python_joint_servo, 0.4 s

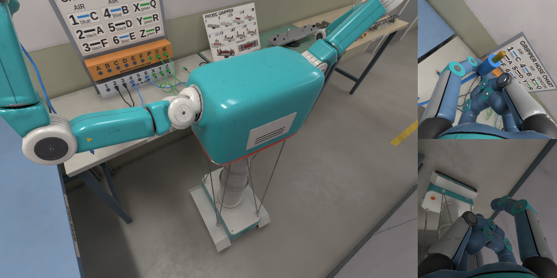R joints 8 131 -53 116 -61 56 2, 164 -595 938, -29 -1 -96, -94 17 28, 0, tips 0 18 95, 15 0 123, 0 -16 67, -15 0 123. L joints -35 96 112 99 -92 104 20, 241 588 1425, 88 23 -43, 41 13 90, 0, tips 0 -18 95, 16 0 124, 0 16 67, 2 0 115. Torso joints 447. Base. Camera -427 401 1597, 55 -29 -78, -45 -89 1
right.servo_j([0.139, 2.286, -0.926, 2.024, -1.067, 0.984, 0.043])
right.gripper.move(0.000)
right.move_thumb(0.000, 0.018, 0.095)
right.move_index(0.015, 0.000, 0.123)
right.move_middle(0.000, -0.016, 0.067)
right.move_ring(-0.015, 0.000, 0.123)
left.servo_j([-0.612, 1.670, 1.961, 1.724, -1.605, 1.814, 0.344])
left.gripper.move(0.000)
left.move_thumb(0.000, -0.018, 0.095)
left.move_index(0.016, 0.000, 0.124)
left.move_middle(0.000, 0.016, 0.067)
left.move_ring(0.002, 0.000, 0.115)
torso.move(0.447)
base.move(0.000, 0.000, 0.000)

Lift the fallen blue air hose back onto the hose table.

right.move_thumb(0.000, 0.023, 0.084)
right.move_middle(0.000, -0.016, 0.075)
left.move_thumb(0.000, -0.024, 0.085)
left.move_index(0.003, 0.000, 0.118)
left.move_middle(0.000, 0.017, 0.076)
left.move_ring(0.007, 0.000, 0.112)
base.move(0.000, 0.000, -0.001)
